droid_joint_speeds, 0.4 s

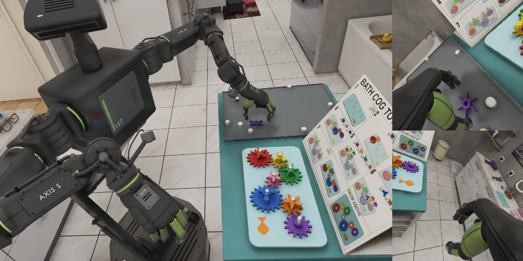R joints 99 72 -83 133 68 -86 68, 411 -267 182, -1 0 -100, 99 -13 -1, 45, tips 15 17 124, 24 76 125, 7 77 125, -10 40 66, -22 39 59. L joints 98 79 -114 129 43 -68 82, 416 341 44, 0 0 -100, -94 -33 0, 71, tips 15 -4 124, 24 -89 125, 6 -90 125, -10 -41 66, -21 -39 59. Torso joints 399. Base. Camera 685 -500 738, -43 64 -64, 88 46 -12

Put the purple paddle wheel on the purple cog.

[0.00, 0.00, 0.00, 0.00, 0.00, 0.00, 0.00, 0.53, 0.000, 0.000, 0.000, 0.000, 0.000, 0.000, 0.000, 0.000, 0.000, 0.000, 0.000, 0.000, 0.000, 0.000, 0.000, -0.11, -0.05, -0.04, -0.03, -0.13, 0.04, 0.13, 0.52, -0.001, -0.032, -0.001, 0.000, 0.033, 0.000, 0.000, 0.032, 0.000, 0.000, 0.000, 0.000, 0.000, 0.000, 0.000, 0.000, 0.000, 0.000, 0.000]
